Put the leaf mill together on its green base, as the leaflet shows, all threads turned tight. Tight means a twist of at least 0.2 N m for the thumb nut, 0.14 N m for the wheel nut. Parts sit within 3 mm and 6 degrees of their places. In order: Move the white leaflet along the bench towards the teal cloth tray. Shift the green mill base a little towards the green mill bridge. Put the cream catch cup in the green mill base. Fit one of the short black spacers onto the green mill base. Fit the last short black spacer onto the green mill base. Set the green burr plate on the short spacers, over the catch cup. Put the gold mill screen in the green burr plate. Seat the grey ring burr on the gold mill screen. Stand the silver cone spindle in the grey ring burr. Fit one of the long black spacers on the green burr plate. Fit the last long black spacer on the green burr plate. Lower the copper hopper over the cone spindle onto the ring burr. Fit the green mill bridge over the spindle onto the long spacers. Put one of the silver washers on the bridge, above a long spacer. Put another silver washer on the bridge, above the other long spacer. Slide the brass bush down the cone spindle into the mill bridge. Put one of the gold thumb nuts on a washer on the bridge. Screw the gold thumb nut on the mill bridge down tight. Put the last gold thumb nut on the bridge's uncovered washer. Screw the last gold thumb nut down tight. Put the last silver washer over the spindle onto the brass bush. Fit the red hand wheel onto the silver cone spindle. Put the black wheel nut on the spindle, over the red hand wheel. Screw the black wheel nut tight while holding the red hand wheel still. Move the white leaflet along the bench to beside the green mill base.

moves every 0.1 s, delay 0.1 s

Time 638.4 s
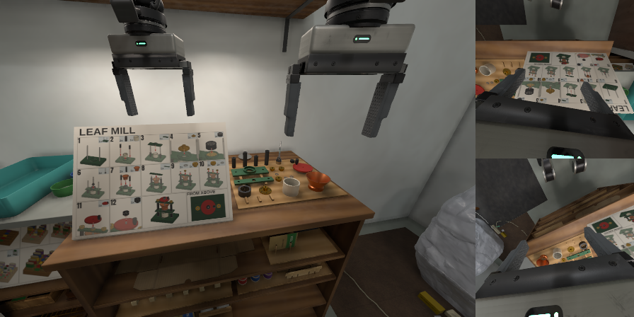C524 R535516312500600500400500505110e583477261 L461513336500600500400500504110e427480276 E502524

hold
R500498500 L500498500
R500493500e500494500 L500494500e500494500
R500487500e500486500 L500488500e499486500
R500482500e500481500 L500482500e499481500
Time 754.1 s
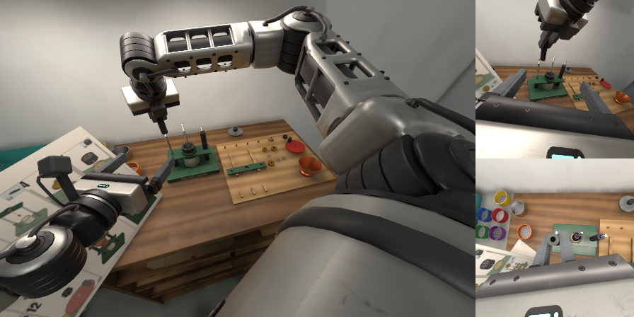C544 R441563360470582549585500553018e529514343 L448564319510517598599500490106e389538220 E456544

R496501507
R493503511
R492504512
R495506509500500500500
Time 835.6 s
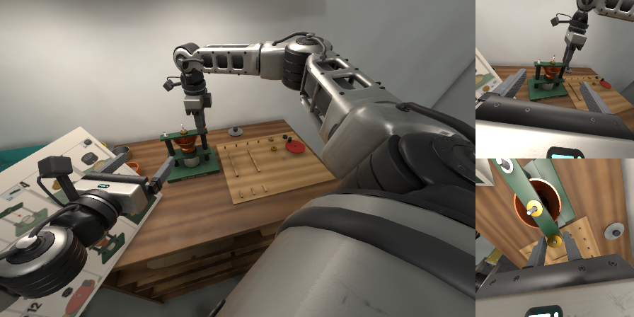C544 R468581373500600500491500600033e534523345 L448564319510517598599500490106e389538220 E456544

R500500500500449500500
R500500500500449500500
R500500500500448500500
R500500500500448500500
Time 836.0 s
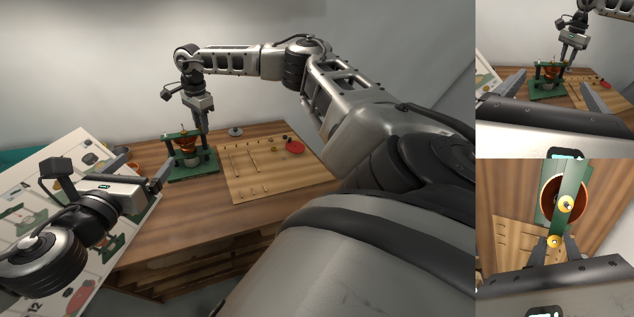C544 R468581373500600500423500564033e534523345 L448565319510517598599500490106e389538220 E456544

R500500500500449500500
R500500500500449500500e499498500
R500500500500449500500
R500500500500448500500
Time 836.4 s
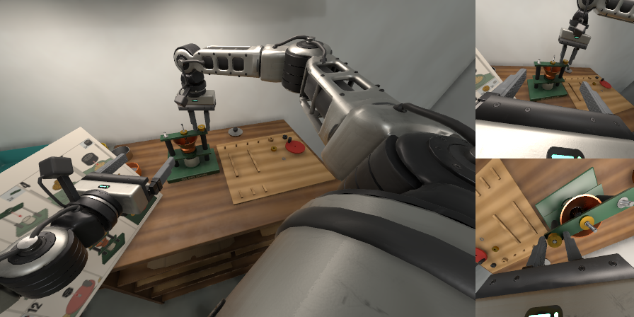C544 R468581373500600500400500491033e534524345 L448565319510517598599500490106e389538220 E456544

R500500500500452500500
R500500500500471500500
R500500500500490500500
hold
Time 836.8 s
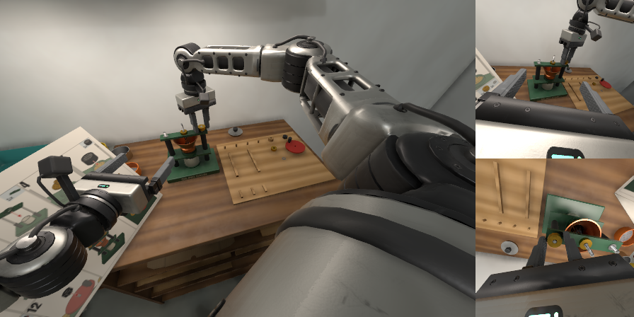C544 R468581373499600500426500433033e535524345 L448564319510517598599500490106e389538220 E456544

R500500500500500500466
hold
hold
hold
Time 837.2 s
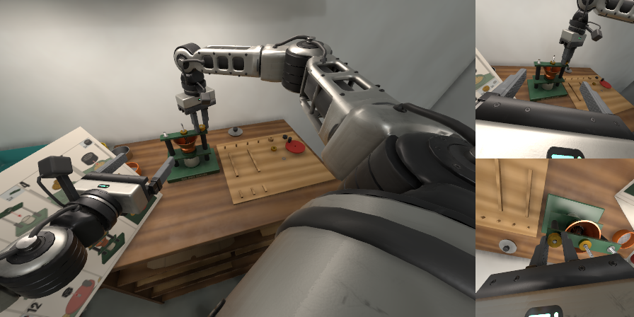C544 R468581373499600500427500432025e535524345 L448564319510517598599500490106e389538220 E456544

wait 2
R500500500500522500500
R500500500500544500500
R500500500500551500500
R500500500500551500500e499497500
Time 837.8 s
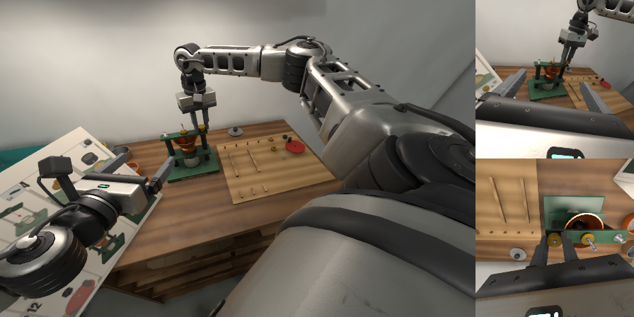C544 R468581373499600500409500459025e535524345 L448564319510517598599500490106e389538220 E456544

R500500500500551500500
R500500500500552500500
R500500500500552500500
R500500500500551500500
